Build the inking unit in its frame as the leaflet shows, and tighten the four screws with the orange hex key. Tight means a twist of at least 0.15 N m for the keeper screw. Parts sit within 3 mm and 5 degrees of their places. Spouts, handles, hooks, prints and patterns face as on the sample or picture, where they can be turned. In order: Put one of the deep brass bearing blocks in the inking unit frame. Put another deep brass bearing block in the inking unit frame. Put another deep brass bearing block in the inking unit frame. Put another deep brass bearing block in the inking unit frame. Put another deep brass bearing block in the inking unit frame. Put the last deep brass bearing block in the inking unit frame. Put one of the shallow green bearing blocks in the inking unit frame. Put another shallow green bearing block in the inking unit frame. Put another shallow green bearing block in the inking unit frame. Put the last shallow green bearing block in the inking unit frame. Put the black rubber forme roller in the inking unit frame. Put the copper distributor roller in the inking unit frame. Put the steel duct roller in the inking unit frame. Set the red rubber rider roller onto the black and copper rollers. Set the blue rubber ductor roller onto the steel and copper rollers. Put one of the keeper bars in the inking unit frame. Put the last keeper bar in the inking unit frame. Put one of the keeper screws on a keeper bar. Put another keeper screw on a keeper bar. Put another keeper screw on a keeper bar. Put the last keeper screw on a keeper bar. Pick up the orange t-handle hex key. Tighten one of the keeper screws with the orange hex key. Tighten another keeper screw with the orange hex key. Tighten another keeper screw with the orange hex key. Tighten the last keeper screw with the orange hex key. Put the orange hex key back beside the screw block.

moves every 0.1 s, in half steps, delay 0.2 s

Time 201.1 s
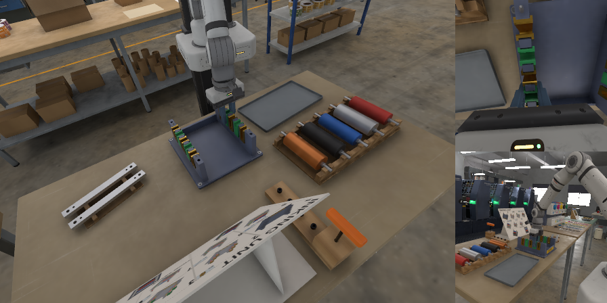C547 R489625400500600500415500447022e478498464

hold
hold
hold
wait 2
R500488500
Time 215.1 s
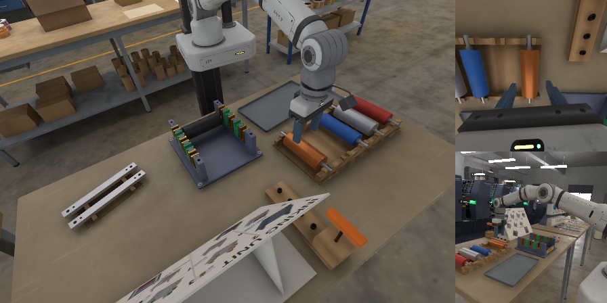C547 R546616365500600500420500441061e507539447

R500504500498504499500
R500502500
hold
hold
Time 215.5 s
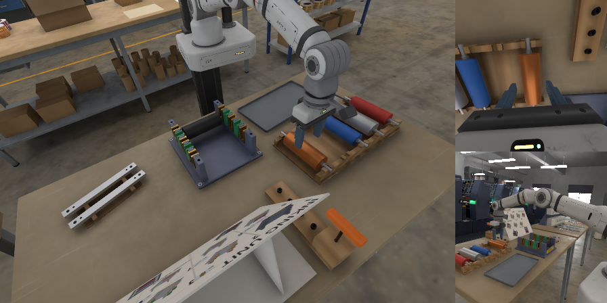C547 R546619365500600500416500445061e507540447

R496518503
R495534504
R496542503
R500540500
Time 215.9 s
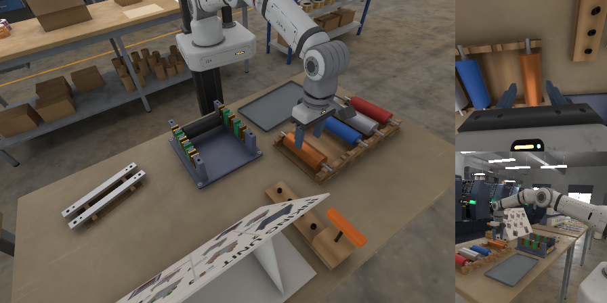C547 R546622365500600500417500445061e507541447

R499536502
R499528502
R499514502
R500504500
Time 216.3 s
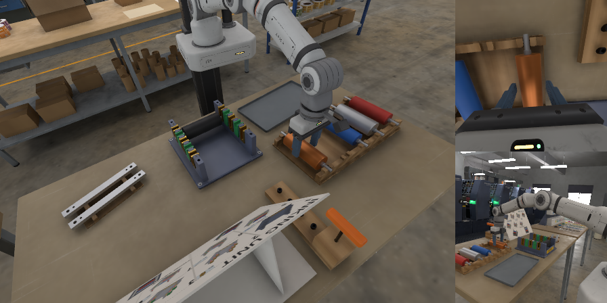C547 R546630365500600500417500445061e507544446

hold
R500500500500500500460
R500500500500500500460
R500500500500500500460
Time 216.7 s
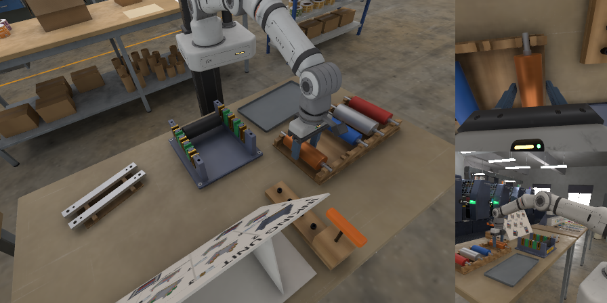C547 R546631365500600500417500445061e507545446

R499498502500500500460
R499498502500500500460
R499498502500500500490
R499490502500500500490
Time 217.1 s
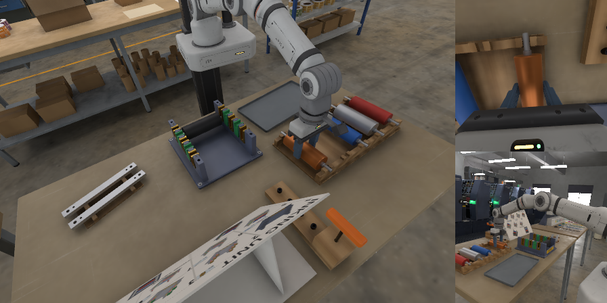C547 R546631365500600500417500445047e507545446

R499474502500500500490
R500456500500498500500
R500442500500494500500
R497428501500486500500
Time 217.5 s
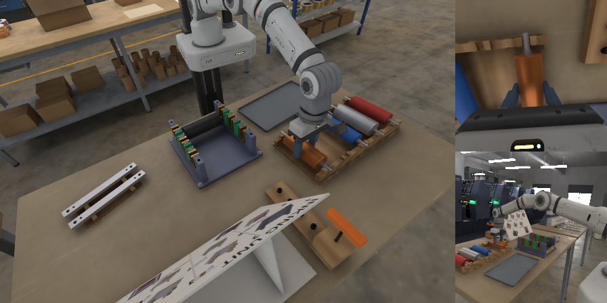C547 R546629366500600500417500445047e507543446

R496418503500474500500
R489414503498466499500
R481418506501464498500
R464432508501464498500
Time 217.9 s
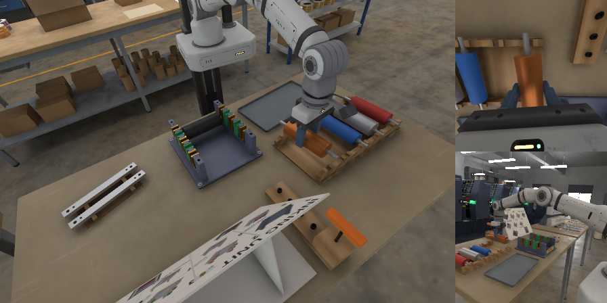C547 R545615366500600500426500433047e506535449

R443458514500464500500
R429478520500464500500
R423488519500464500500
R423492519500464500500
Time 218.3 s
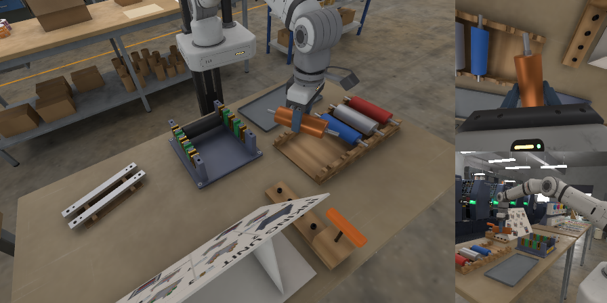C547 R536604368500600500447500415047e499522452

R422494520500464500500
R422494520500464500500
R422492520500464500500
R423492519500464500500
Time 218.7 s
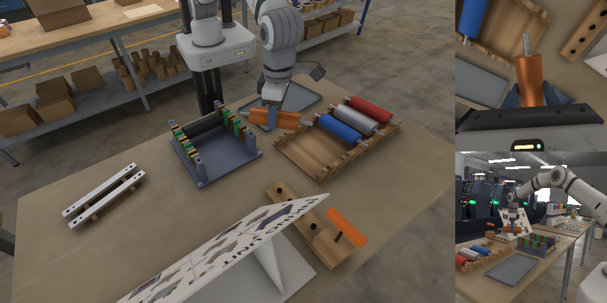C547 R519604372501600500472500404047e490511455

R423492519500464500500
R422494520500464500500
R422494520500464500500
R422494520501464503500
